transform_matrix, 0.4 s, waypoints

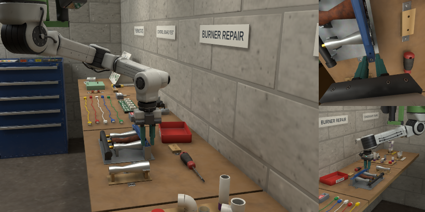R 723 -16 72, 0 0 -100, 100 -3 0, 23. Base. Camera 476 -1125 481, 25 94 -23, 97 -25 1
matrix: 0.032 0.999 0.003 0.723 0.999 -0.032 -0.002 -0.016 -0.002 0.004 -1.000 0.072; gripper: 0.023
base: 0.000 0.000 0.000

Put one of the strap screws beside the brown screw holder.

matrix: 0.031 1.000 0.003 0.721 1.000 -0.031 -0.002 -0.016 -0.002 0.003 -1.000 0.072; gripper: 0.000
